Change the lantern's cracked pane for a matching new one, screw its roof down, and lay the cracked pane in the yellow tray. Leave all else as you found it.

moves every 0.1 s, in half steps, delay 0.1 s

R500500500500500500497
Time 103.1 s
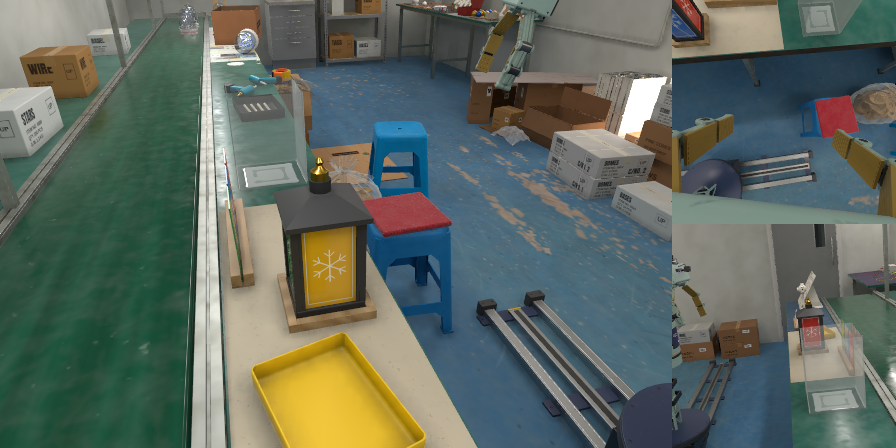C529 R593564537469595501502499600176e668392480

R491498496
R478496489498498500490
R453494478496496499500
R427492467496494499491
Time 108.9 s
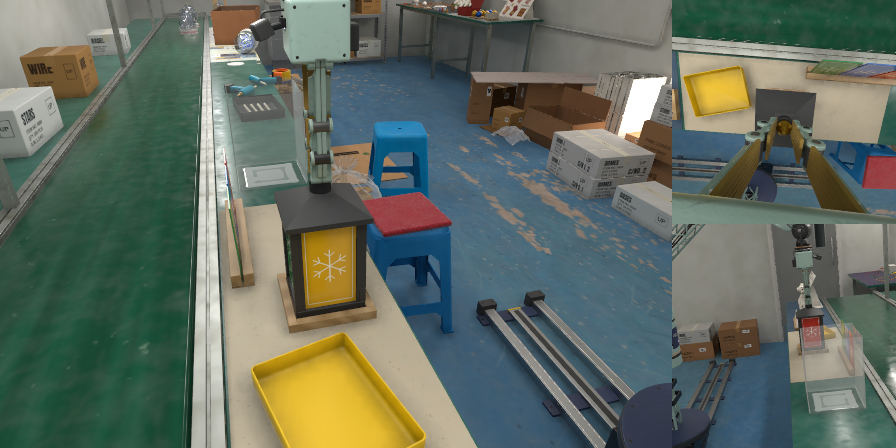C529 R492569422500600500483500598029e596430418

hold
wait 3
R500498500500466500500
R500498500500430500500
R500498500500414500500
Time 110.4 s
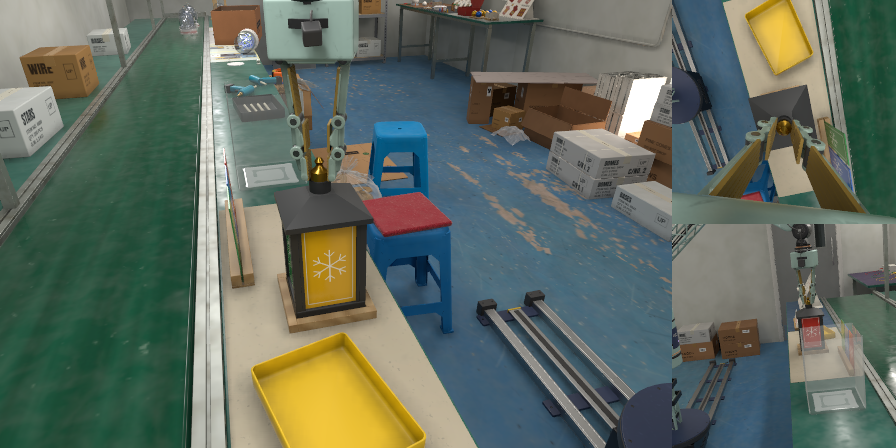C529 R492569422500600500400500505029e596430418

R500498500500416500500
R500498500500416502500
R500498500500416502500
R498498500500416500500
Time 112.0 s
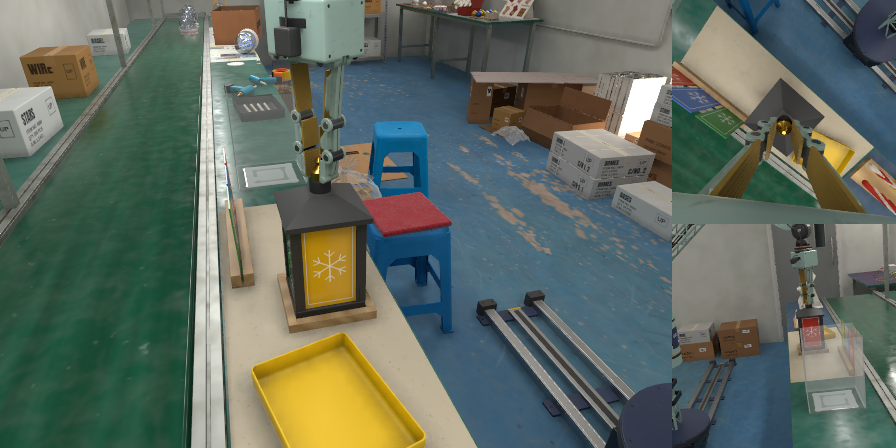C529 R492569422500600500577500436029e596430418

R500498500500416500500
R498498500500416500500
R500498500500414500500
R500498500500414500500
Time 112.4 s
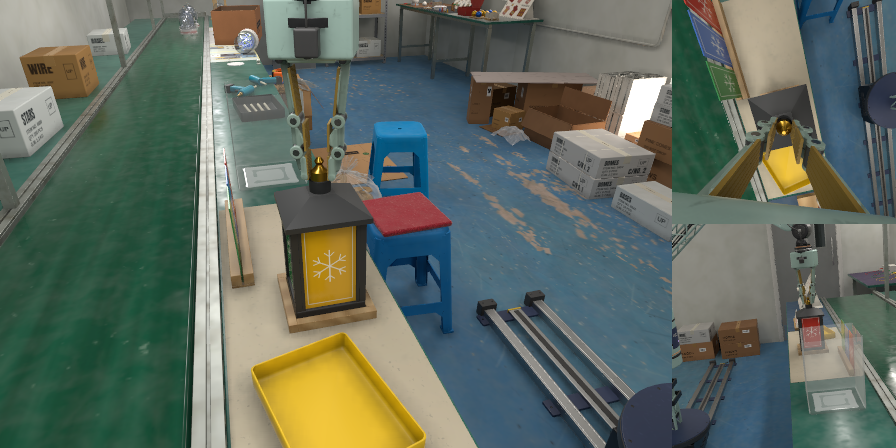C529 R492569422500600500600500493029e596430418

R500500500500416502500
R500498500500416500500
R500498500500416500500
R500498500500414502500
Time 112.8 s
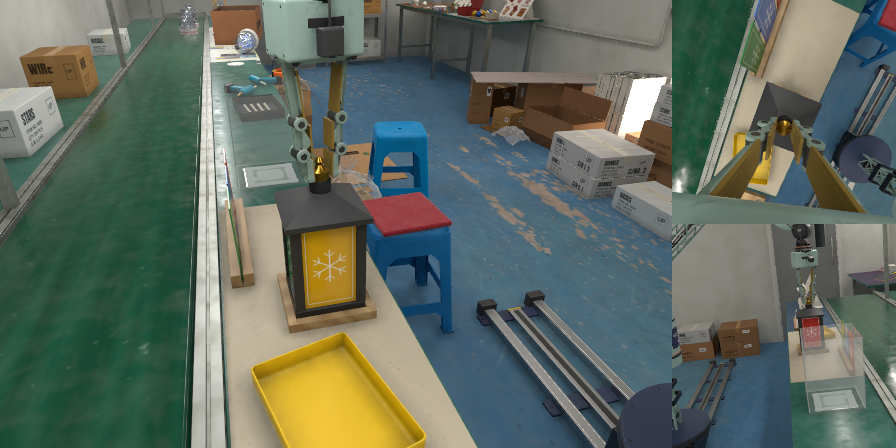C529 R492569422501600500585500553029e596430418

R500498500500416502500
R500498500500416500500
R500498500500434500500
R500498500500466500500
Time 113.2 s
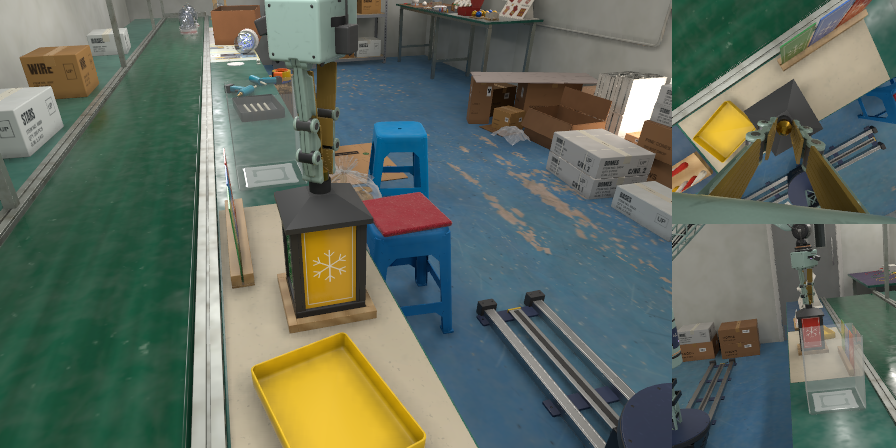C529 R492569422500600500537500593029e596430418

hold
hold
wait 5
R500498500500500500510
hold
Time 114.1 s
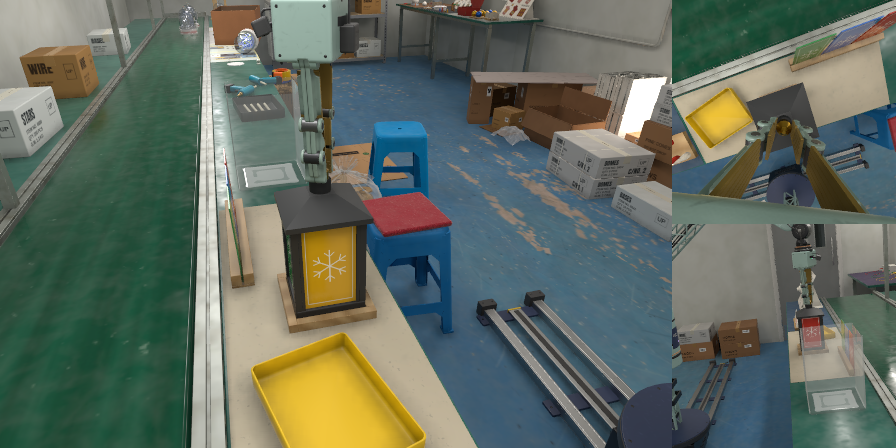C529 R492569422500600500523500597029e596430418

hold
hold
R500500500
hold
R500500500500518500500
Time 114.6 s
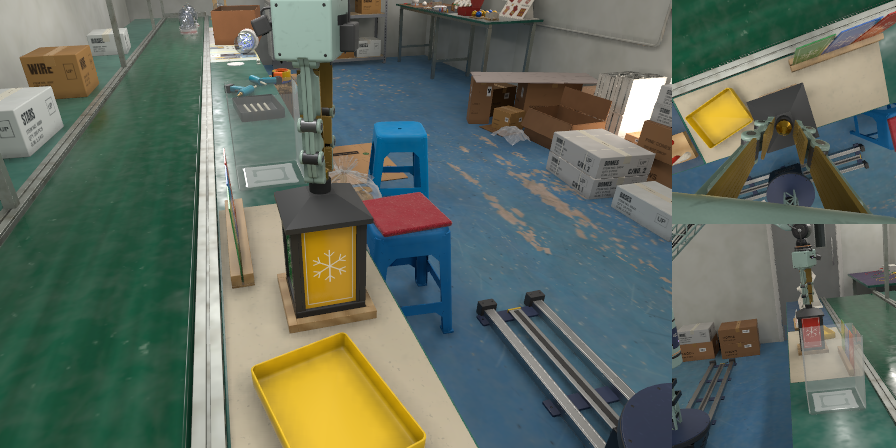C529 R492569422500600500523500597039e596430418

R500500500500552500500
R500500500500576500500
R500500500500582500500
R500500500500582500500
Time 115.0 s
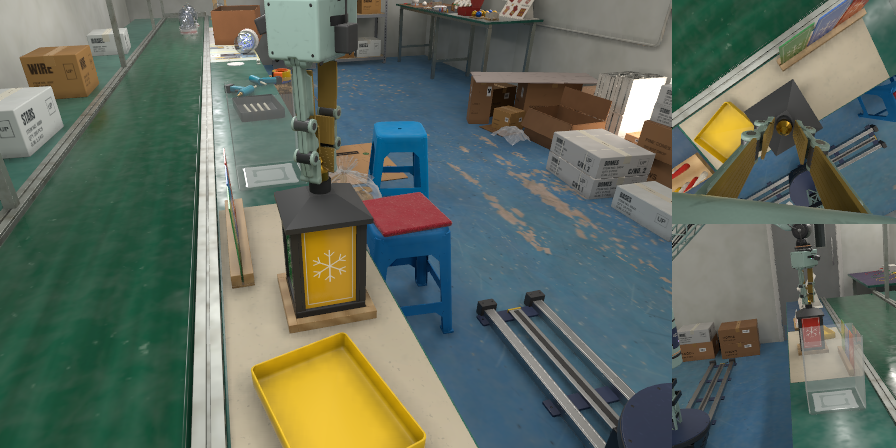C529 R492569422500600500553500585039e596430418

R500500500500582500500
R500500500500582500500
R500500500500582500500
R500500500500582500500
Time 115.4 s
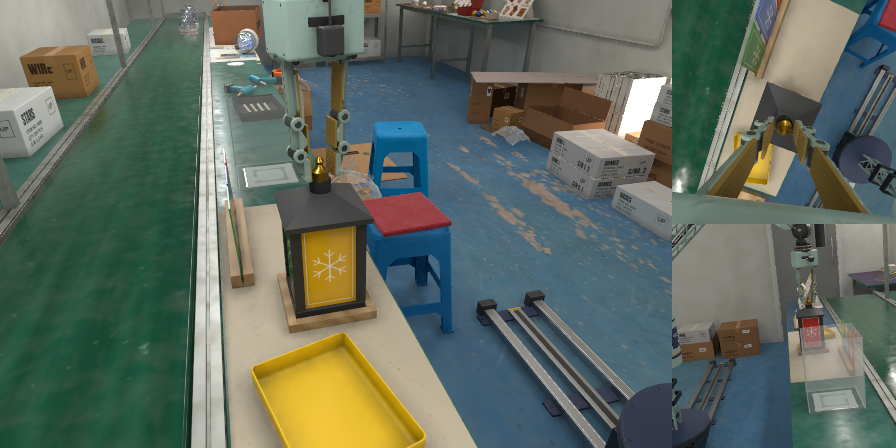C529 R492569422500600500592500539039e596430418

R500500500500582500500
R500500500500582500500
R500500500500580500500
R500500500500582500500
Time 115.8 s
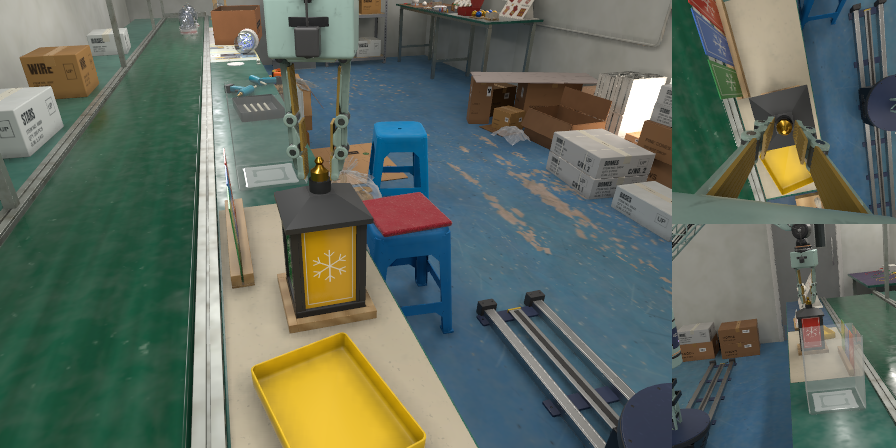C529 R492569422500600500598500480039e596430418

R500500500500582500500
R500500500500582500500
R500500500500582500500
R500500500500582500500
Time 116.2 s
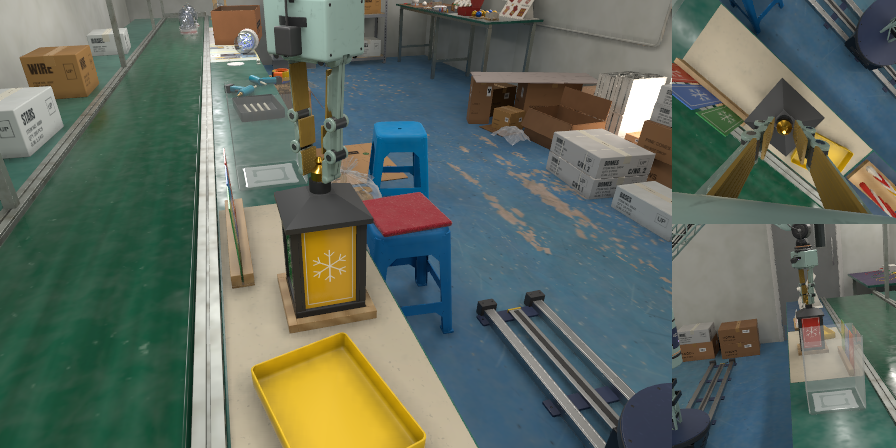C529 R492569422500600500569500428039e596429418

R500500500500582500500
R500500500500582500500
R500500500500582500500
R500500500500582500500
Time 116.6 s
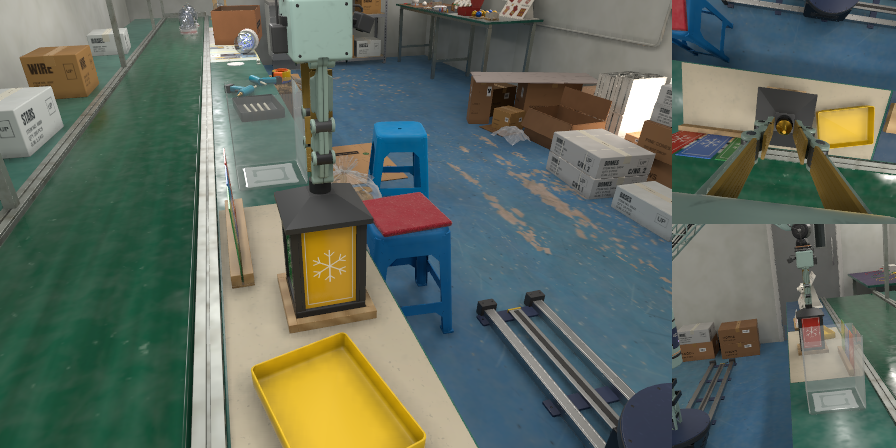C529 R492569422500600500515500401039e596429418

R500500500500582500500
R500500500498582500500
R500500500498582500500
R500500500500582500500
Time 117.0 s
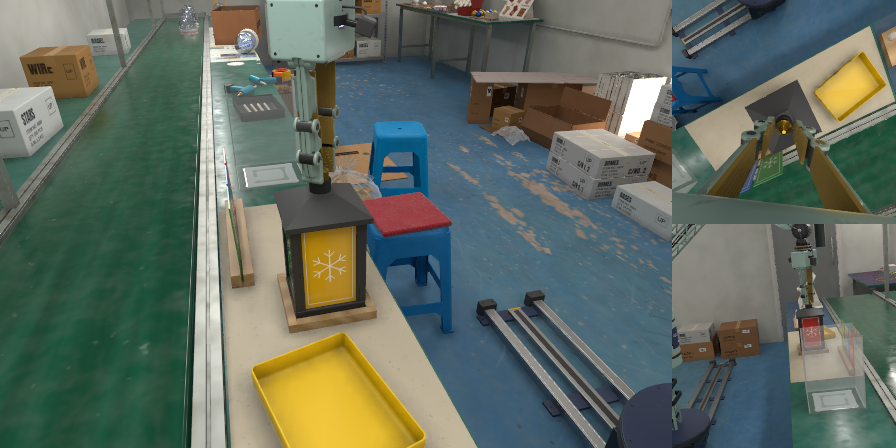C529 R492569422500600500456500410039e596430418

R500500500500582500500
R500500500500580500500
R500500500500582500500
R500500500500582500500
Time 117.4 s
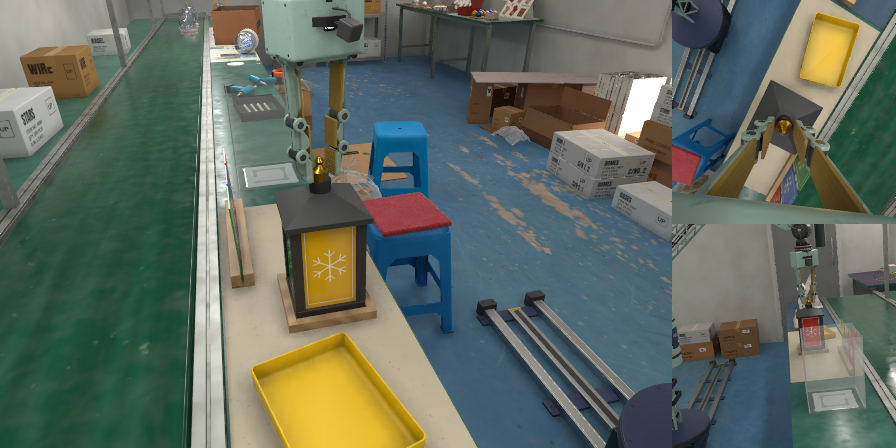C529 R492569422500600500413500451039e596430418

R500500500500582500500
R500500500500582500500
R500500500500582500500
R500500500500576500500
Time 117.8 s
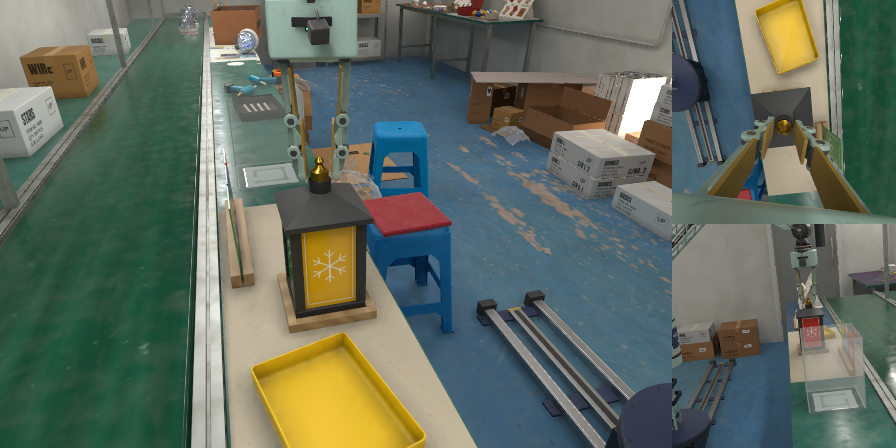C529 R492569422500600500400500510039e596430418

R500498500500548500500
R500500500500518500500
R500500500
R500500500500498500461
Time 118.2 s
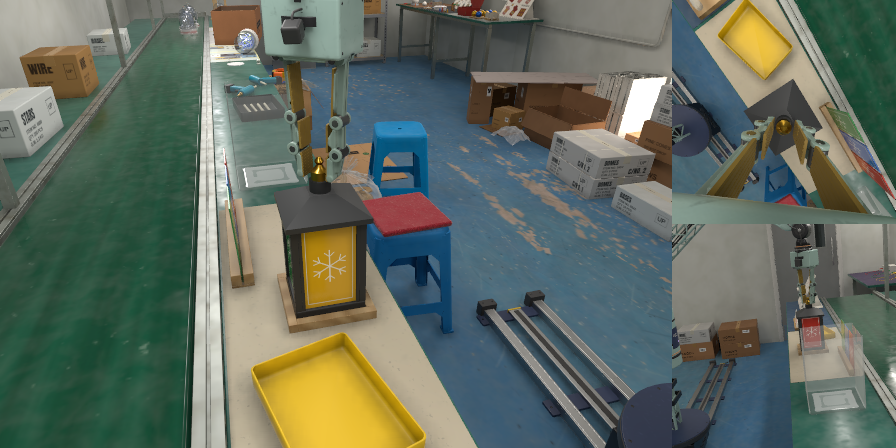C529 R492569422500600500411500545039e596430418

hold
hold
hold
hold
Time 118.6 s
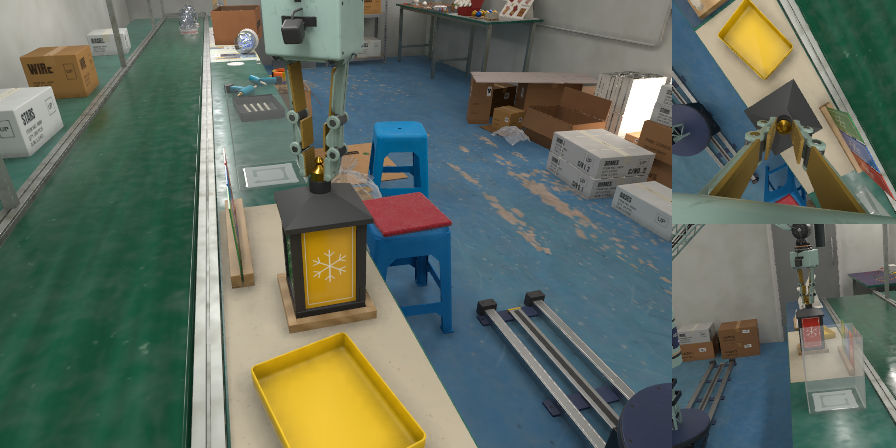C529 R492569422500600500411500545029e596430418

hold
R500500500500494500500
R500500500500466500500
R500500500500436500500
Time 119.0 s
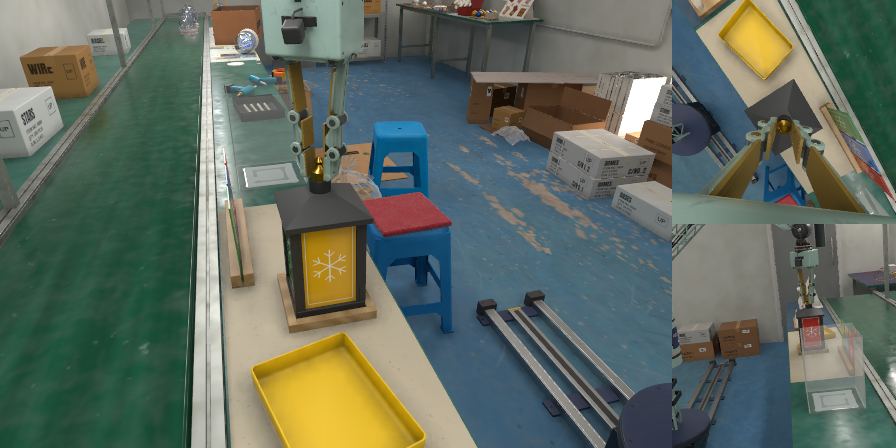C529 R492569422500600500410500543028e596430418

R500500500500420500500
R500500500500418500500
R500500500500420500500
R500500500500418500500
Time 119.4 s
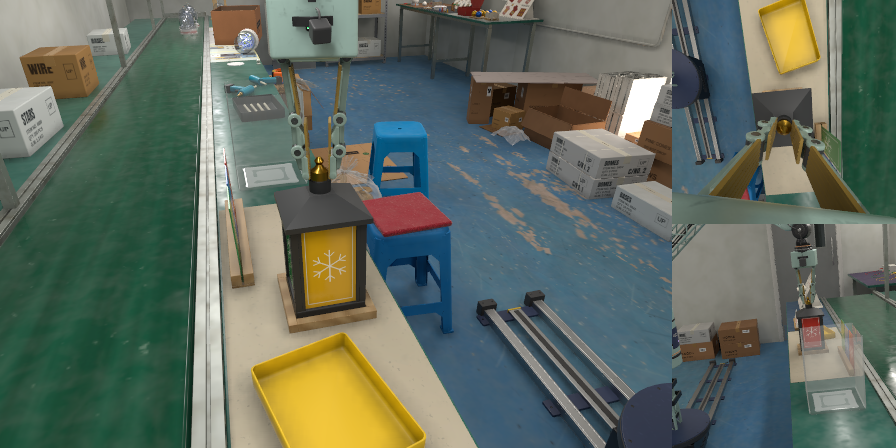C529 R492569422500600500400500492028e596430418

R500500500500418500500
R500500500500418500500
R500500500500418500500
R500500500500418500500
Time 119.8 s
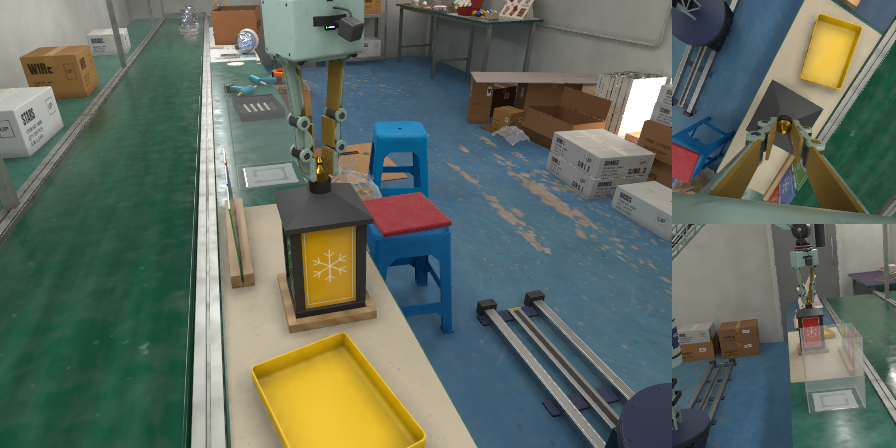C529 R492569422500600500423500436028e596429418

R500500500500418500500
R500500500500418500500
R500500500500418500500
R500500500500420500500
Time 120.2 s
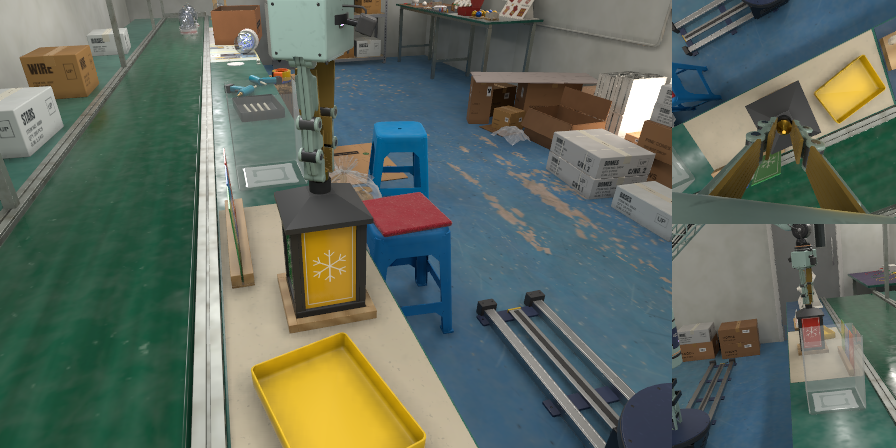C529 R492569422500600500473500404028e596429418

R500500500500418500500
R500500500500418500500
R500500500500418500500
R500500500500418500500
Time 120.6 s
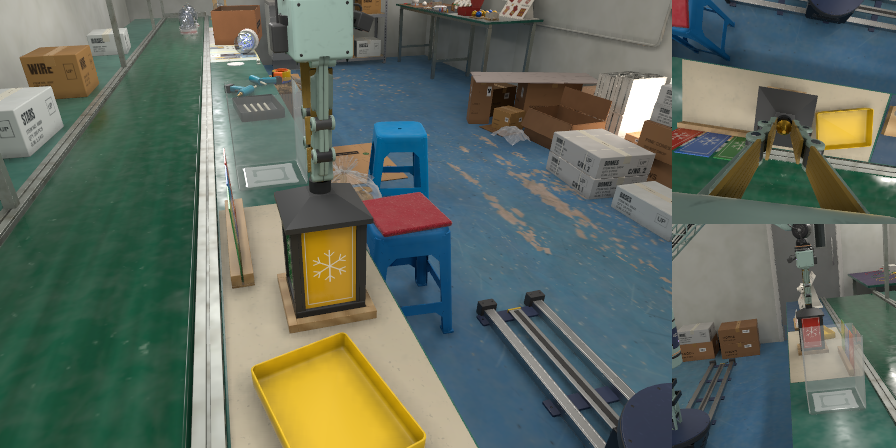C529 R492569422500600500533500405028e596429418

R500500500500418500500
R500500500500418500500
R500500500500418500500
R500500500500418500500
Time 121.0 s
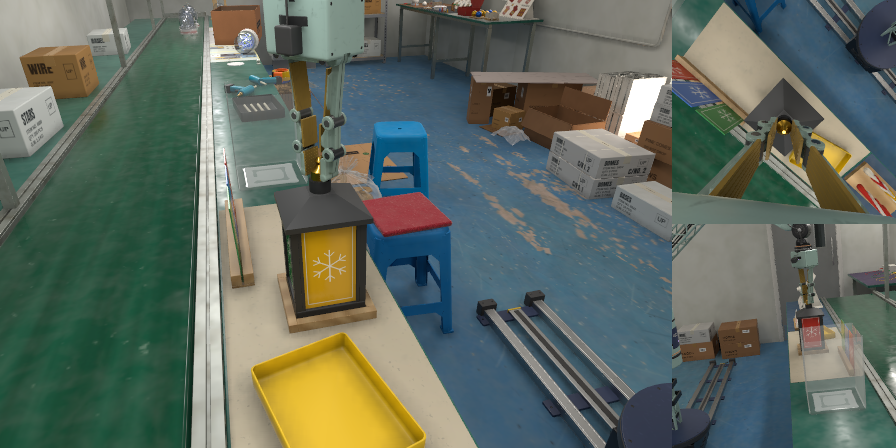C529 R492569422500600500581500441028e596429418

R500500500500418500500
R500500500500418500500
R500500500500418500500
R500500500500418500500
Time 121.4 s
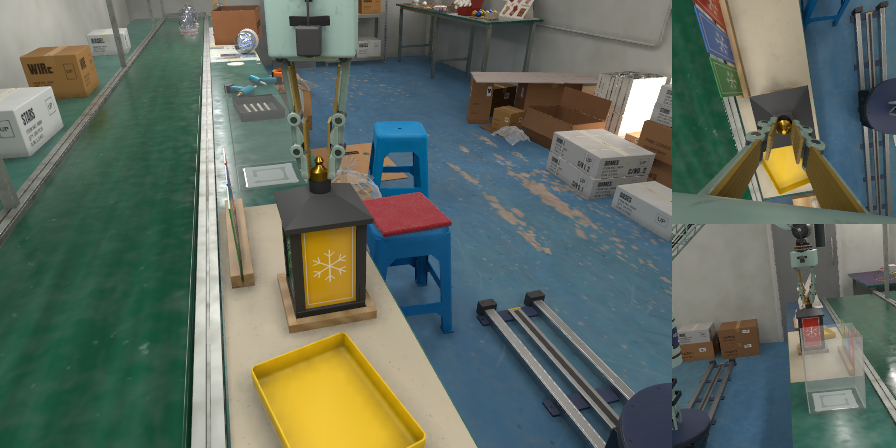C529 R492569422500600500600500498028e596429418

R500500500500418500500
R500500500500418500500
R500500500500418500500
R500500500500418500500
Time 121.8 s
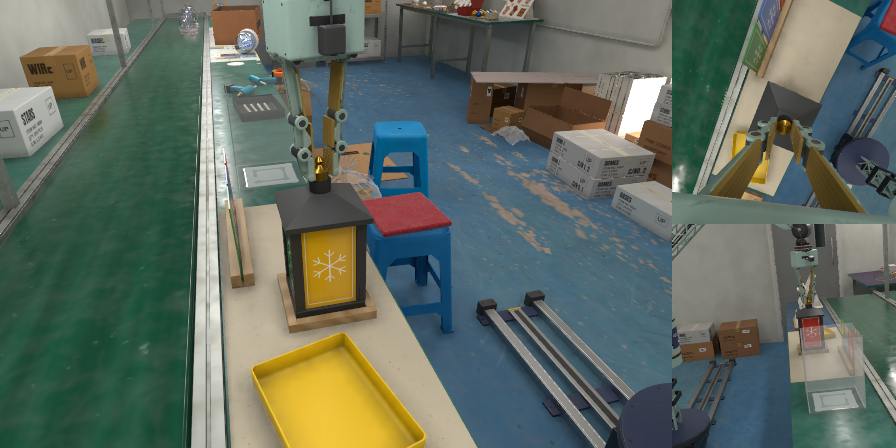C529 R492569422500600500583500555028e596429418

R500500500500418500500
R500500500500418500500
R500500500500436500500
R500500500500468500500
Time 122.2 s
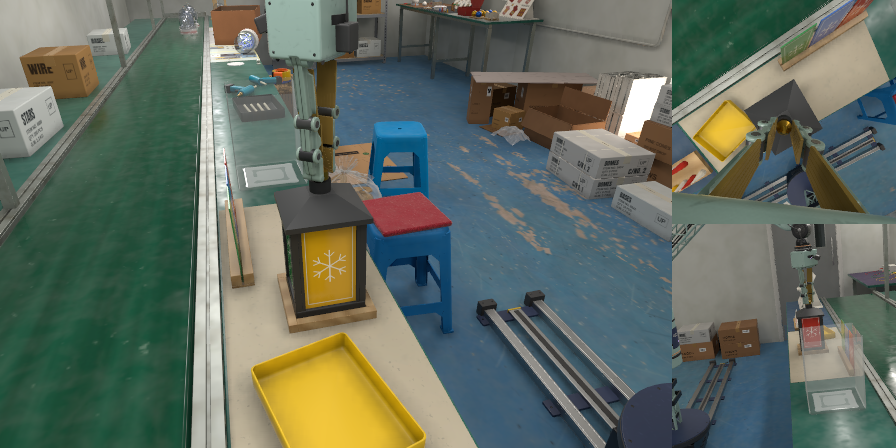C529 R492569422500600500537500593028e597429418

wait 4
R500502500
hold
hold
R500502500500500500511
hold
hold
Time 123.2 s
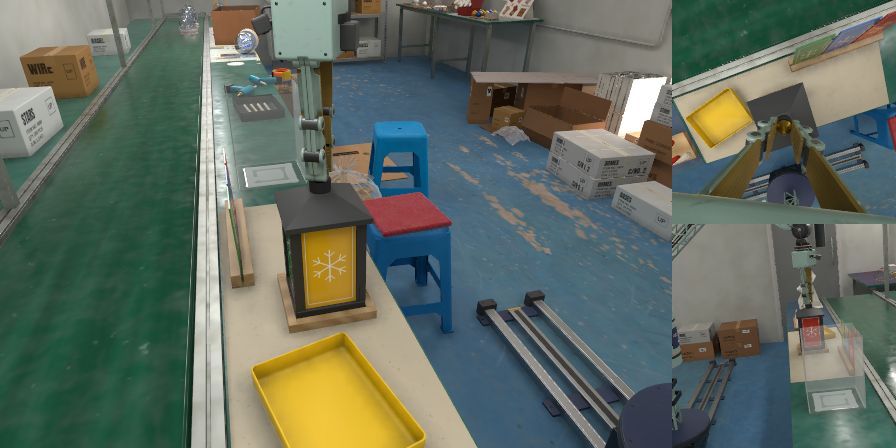C529 R492569422500600500523500597028e596429418

hold
hold
hold
R500500500500518500500
R500500500500550500500
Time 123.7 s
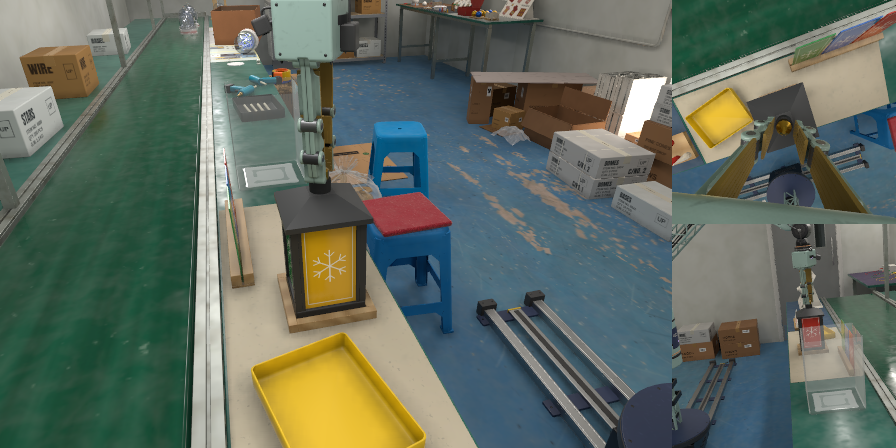C529 R492569422500600500523500597040e596430418

R500500500500574500500
R500500500500582500500
R500500500500582500500
R500500500500582500500
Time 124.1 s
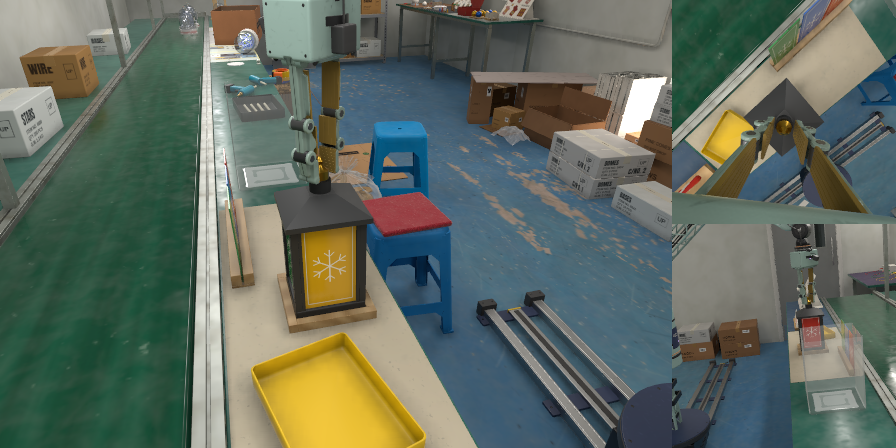C529 R492569422500600500565500576040e596430418

R500500500500582500500
R500500500500582500500
R500500500500582500500
R500500500500582500500
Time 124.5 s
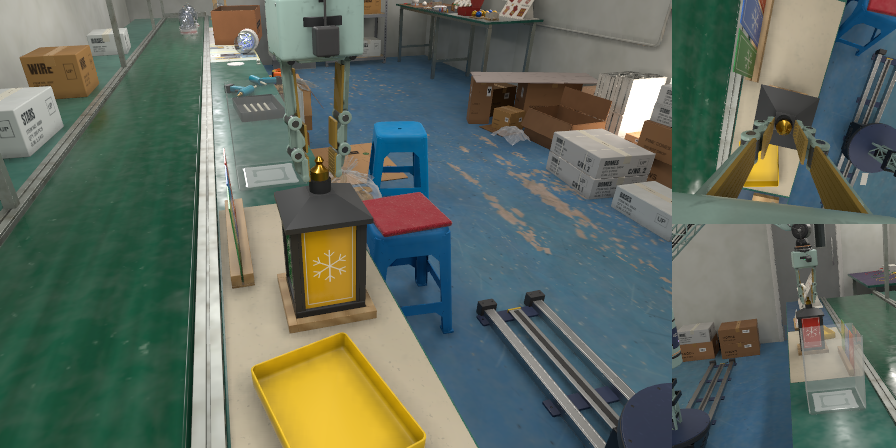C529 R492569422500600500597500526040e596429418

R500500500500582500500
R500500500500582500500
R500500500500582500500
R498500500500582500500
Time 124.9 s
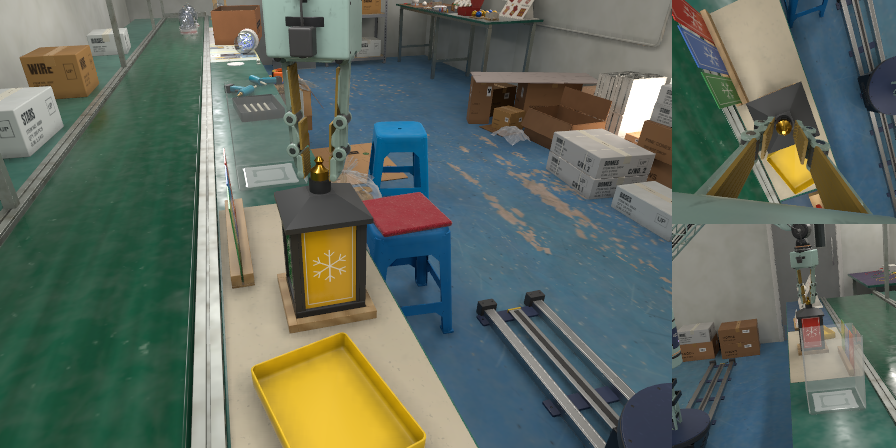C529 R492569422500600500594500466040e597429418

R498500500500580500500
R500500500500582500500
R502500500500582500500
R500500500500582500500
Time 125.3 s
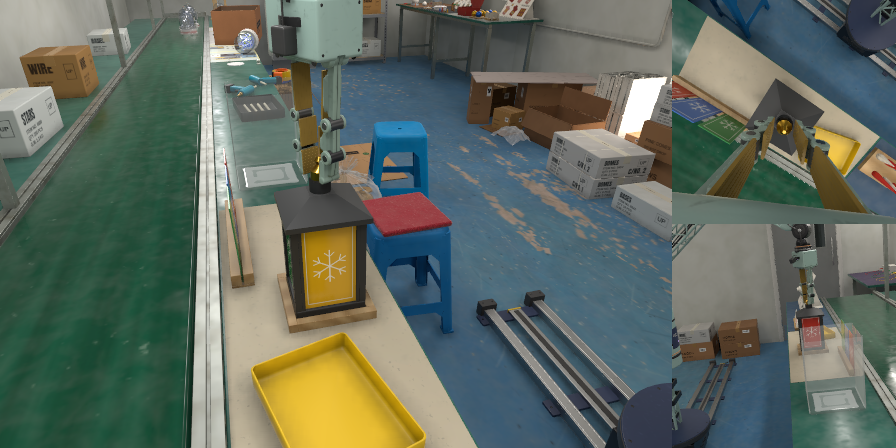C529 R492569422500600500557500418040e596430418

R500500500500582500500
R500500500500582500500
R500500500500582500500
R500500500500580500500
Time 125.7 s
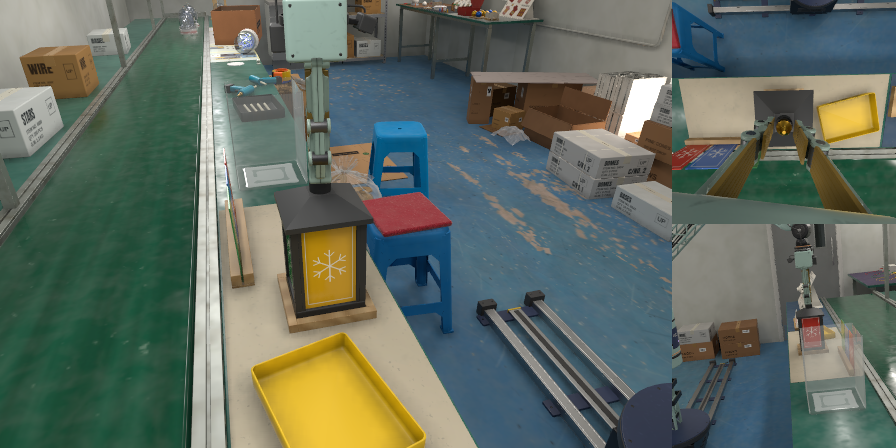C529 R492569422500600500500500400040e596429418

R500500500500582500500
R500500500500582500500
R500500500500582500500
R500500500498582500500
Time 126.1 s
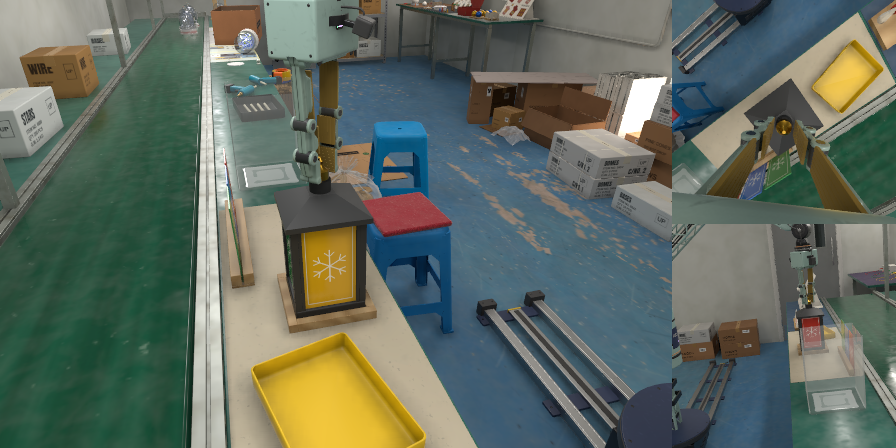C529 R492569422500600501443500418040e596430418

R500500500500582500500
R500500500500582500500
R500500500500582500500
R500500502500582500500
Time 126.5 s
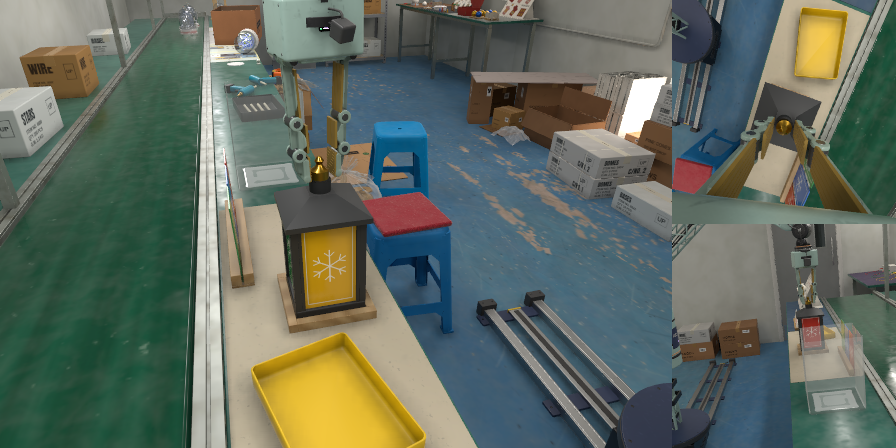C529 R492569422500600500406500465040e596430418

R500500500500582500500
R500500498500580500500
R500498500500576500500
R500500500500548500500
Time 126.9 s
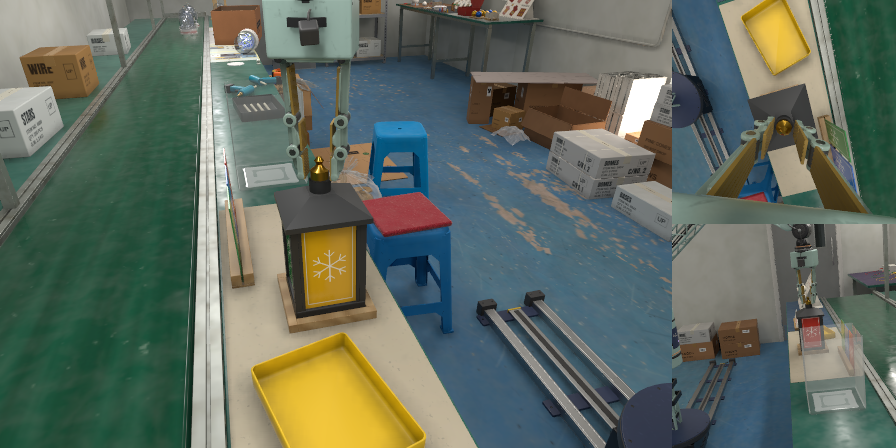C529 R492569422500600500403500525040e596430418

R500502500500518500500
hold
R500500500500498500461
hold
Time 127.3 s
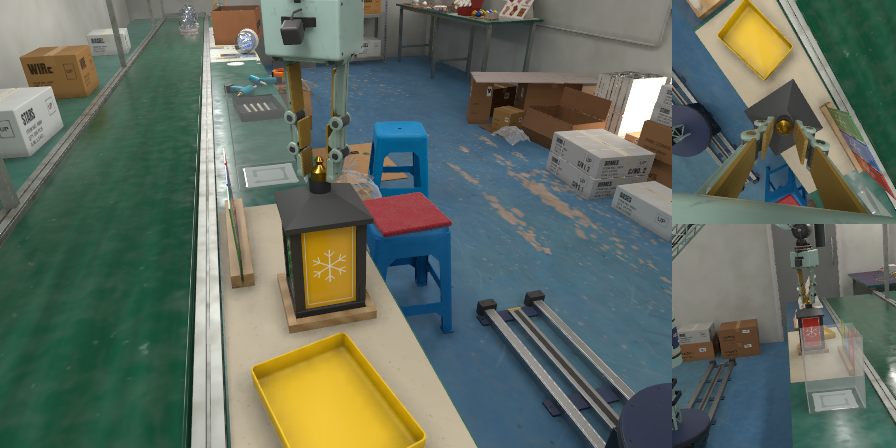C529 R492569422500600500411500545040e596430418

hold
hold
hold
hold
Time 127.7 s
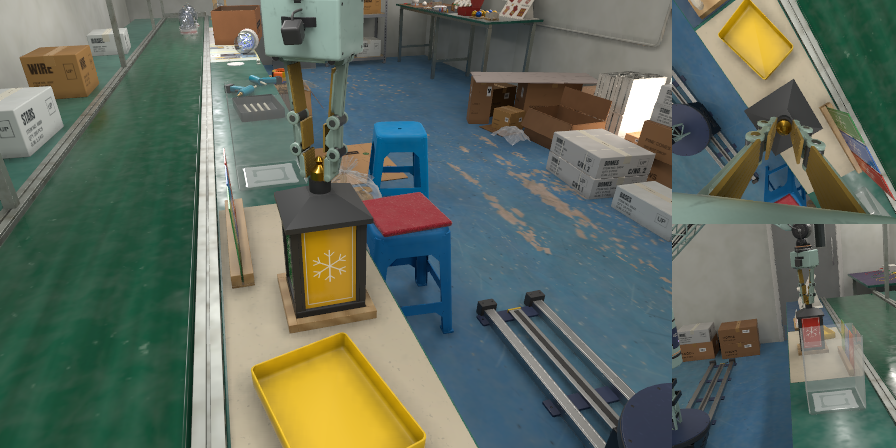C529 R492569422500600500410500545029e596430418

R500500500500496500500
R500500500500468500500
R500500500500436500500
R500500500500418500500
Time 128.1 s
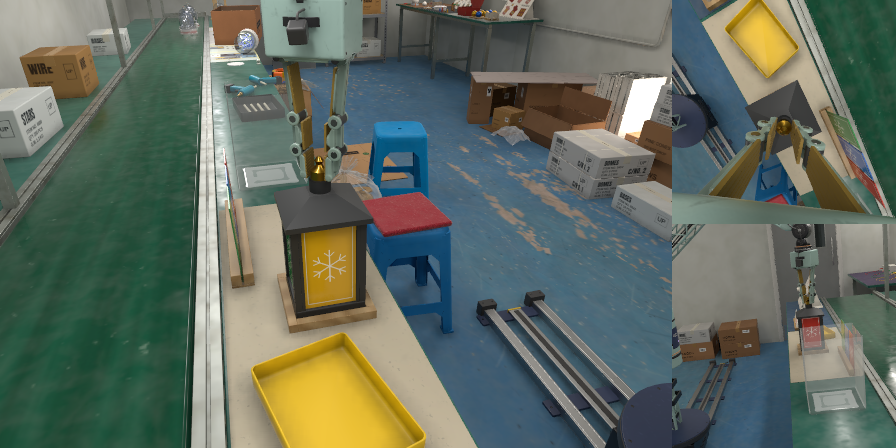C529 R492569422500600500405500530029e596430418

R500500500500418500500
R500500500500418500500
R500500500500418500500
R500500500500418500500
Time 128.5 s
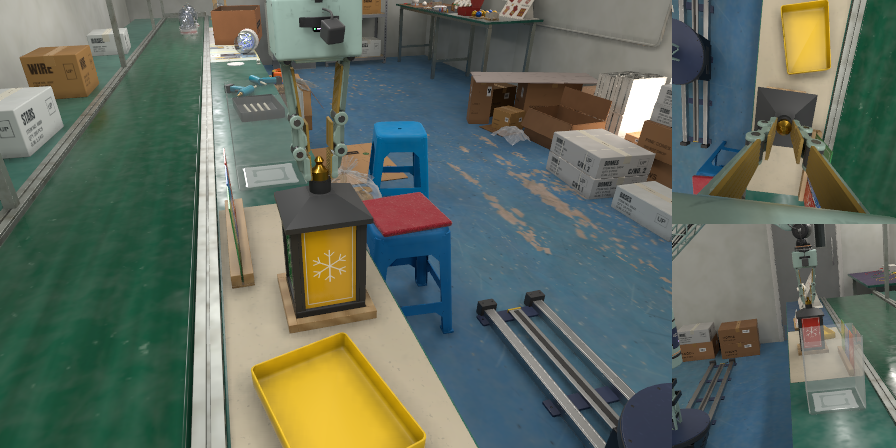C529 R492569422500600500405500469029e596430418

R500500500500418500500
R500500500500418500500
R500500500500418500500
R500500500500418500500
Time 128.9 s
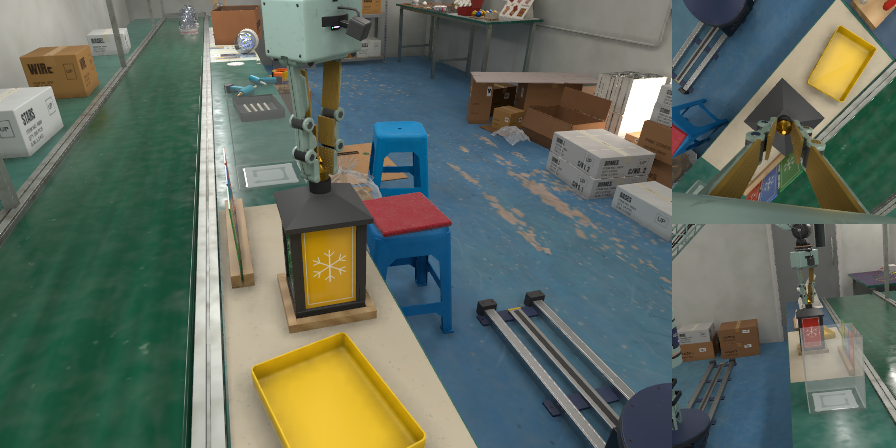C529 R492569422500600500439500421029e596430418

R500500500500418500500
R500500500500418500500
R500500500500418500500
R500500500500418500500
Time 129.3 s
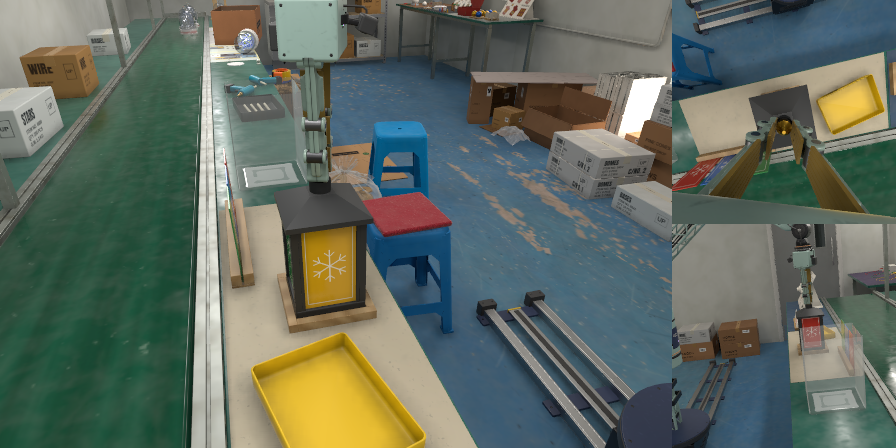C529 R492569422500600500495500400029e596429418

R500500500500418500500
R500500500500418500500
R500500500500418500500
R500500500500418500500
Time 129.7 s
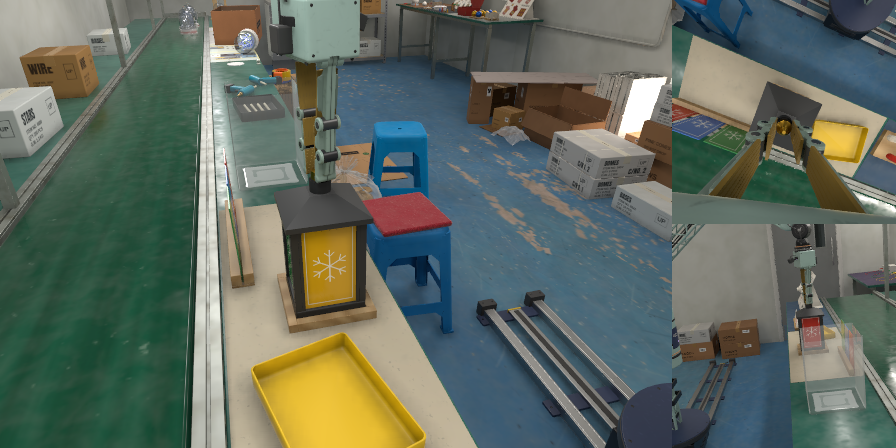C529 R492569422500600500553500415029e597429418

R500500500500418500500
R500500500500418500500
R500500500500418500500
R500500500500418500500
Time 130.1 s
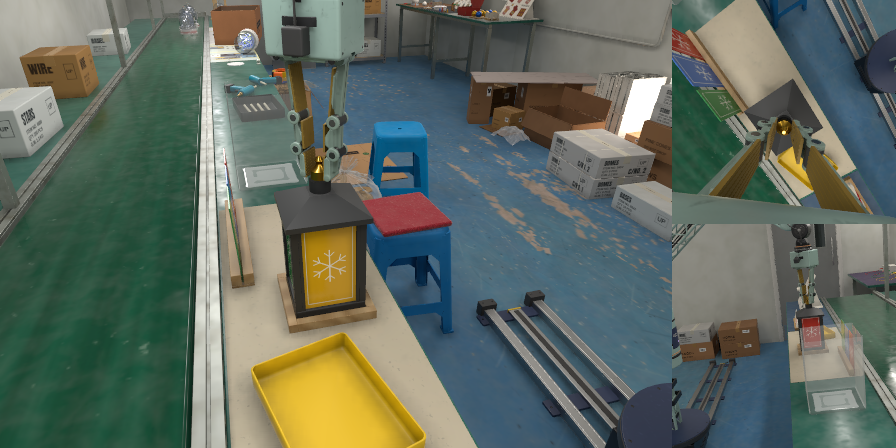C529 R492569422500600500592500461029e597429418

R500500500500418500500
R500500500500418500500
R500500500500418500500
R500500500500418500500
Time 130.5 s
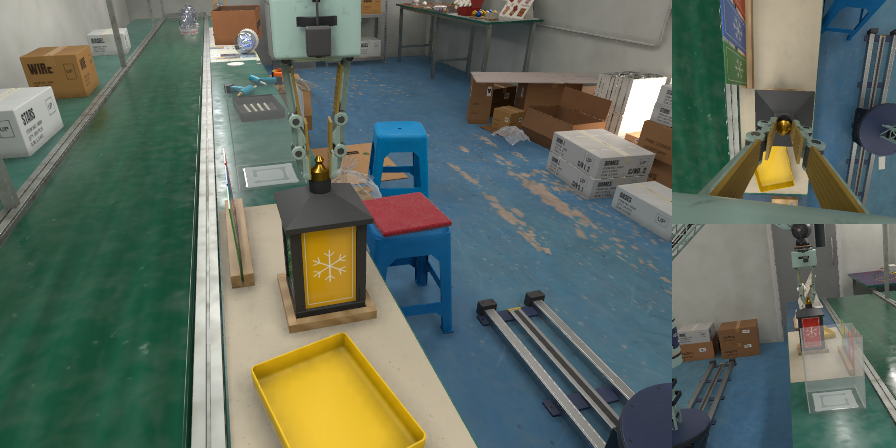C529 R492569422500600500598500521029e597429418

R500500500500418500500
R500500500500418500500
R500500500500418500500
R500500500500418500500
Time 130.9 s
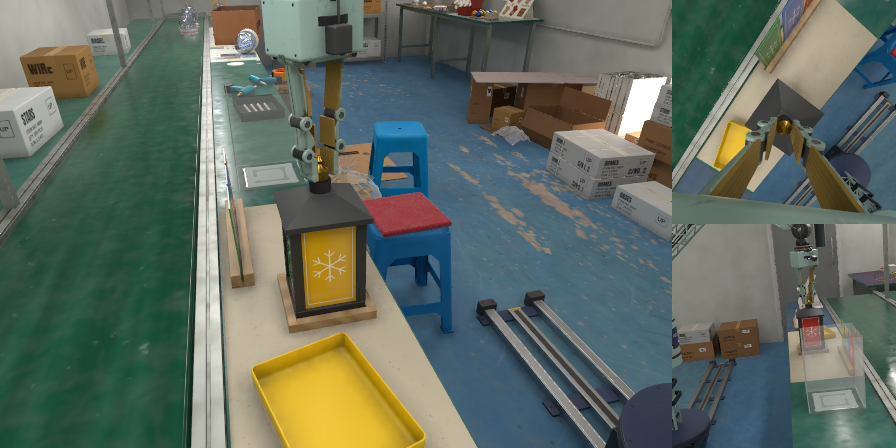C529 R492569422500600500569500573029e596429418

R500500500500418500500
R500500500500436500500
R500500500500470500500
R500500500500492500500
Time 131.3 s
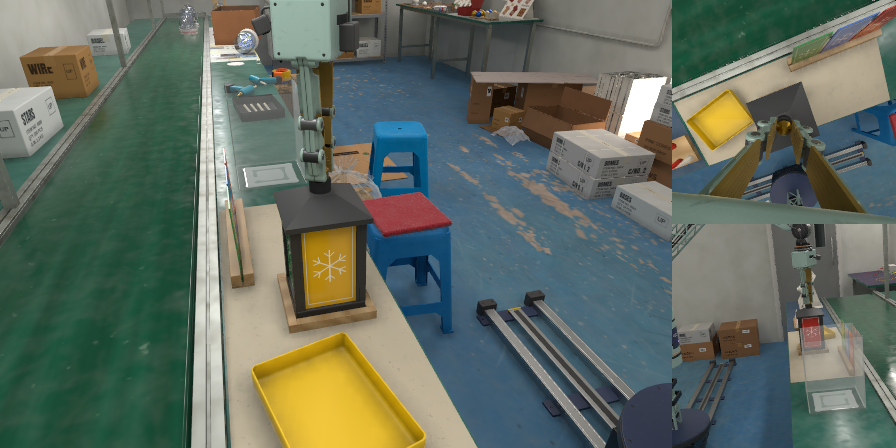C529 R492569422500600500524500597029e596430418

hold
hold
R500500500500500500510
hold
hold
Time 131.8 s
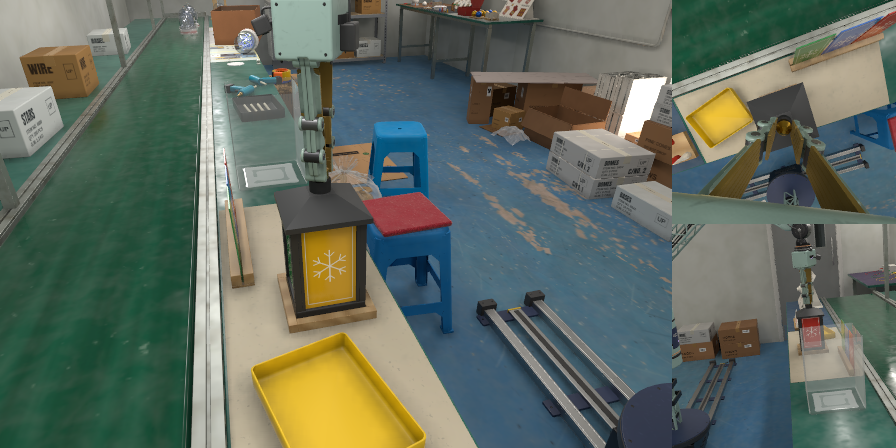C529 R492569422500600500523500597029e596430418

hold
R500500500500518500500
R500500500500552500500
R500500500500576500500
